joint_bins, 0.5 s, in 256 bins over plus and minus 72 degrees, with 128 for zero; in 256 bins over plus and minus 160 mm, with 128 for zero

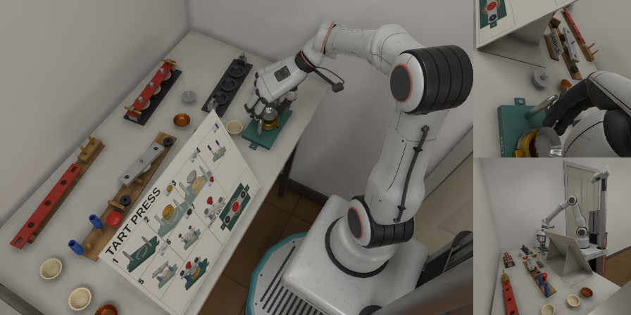R joints 45 10 117 24 74 -148, 467 -211 67, 12 -5 -99, 57 82 3, 49, tips 21 31 176, 33 101 178, 9 103 178, -14 58 87, -31 57 78. Torso joints 455. Base. Camera 152 467 973, 29 -45 -84, -83 -56 2

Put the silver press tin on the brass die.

128 127 132 133 123 123 65 128 128 128 128 128 128 128 128 128 128 128 128 128 128 128 128 128 128 128
